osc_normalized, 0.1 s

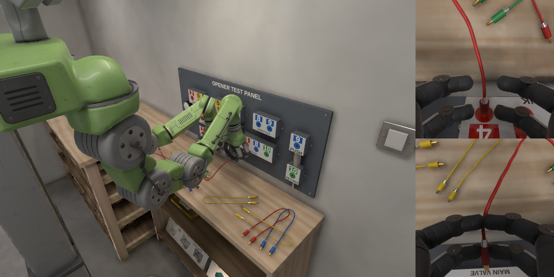R 592 -63 179, 12 -1 -99, 5 100 0, 0, tips 18 -7 130, 18 6 130, -18 11 129, -18 -11 130. L 646 111 127, 23 0 -97, 2 100 0, 23, tips 19 20 131, 18 -20 130, -18 -19 131, -18 19 131. Base. Camera -51 -664 805, 54 67 -51, 75 -66 -6

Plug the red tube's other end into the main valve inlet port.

[-0.005, 0.015, -0.001, 0.000, 0.000, 0.000, 1.00, 0.000, 0.000, 0.000, 0.000, 0.000, 0.000, 0.000, 0.000, 0.000, 0.000, 0.000, 0.000, -0.149, 0.000, 0.033, 0.000, 0.038, 0.000, 0.67, 0.000, 0.000, 0.000, 0.000, 0.000, 0.000, 0.000, 0.000, 0.000, 0.000, 0.000, 0.000, 0.000, 0.000, 0.000]
